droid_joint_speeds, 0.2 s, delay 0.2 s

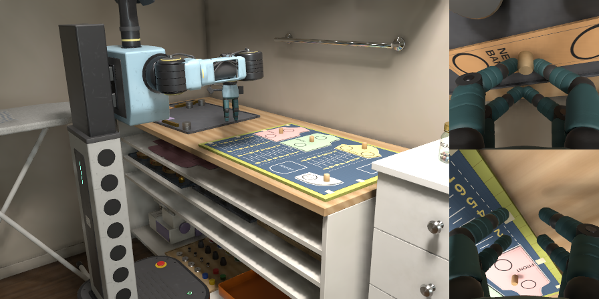R joints 91 7 -94 80 92 -86 13, 465 42 88, 0 0 -100, 50 86 0, 32, tips 19 -24 131, 19 24 131, -19 24 131, -19 -24 131. L joints 60 78 -68 58 67 -68 -26, 438 720 34, 8 40 -91, -98 19 0, 12, tips 19 16 130, 19 -13 131, -19 -7 129, -19 4 128. Torso joints 595. Base. Camera -515 -1381 506, 53 79 -31, 83 -56 -4

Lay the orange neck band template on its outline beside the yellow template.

[0.00, 0.02, 0.01, 0.12, -0.01, 0.00, 0.10, 0.71, 0.000, 0.000, 0.000, 0.000, 0.000, 0.000, 0.000, 0.000, 0.000, 0.000, 0.000, 0.000, 0.06, 0.03, 0.03, 0.02, -0.02, -0.08, -0.03, 1.00, 0.000, 0.000, 0.000, 0.000, 0.000, 0.000, 0.000, 0.000, 0.000, 0.000, 0.000, 0.000, 0.000, 0.000, 0.000, 0.00]
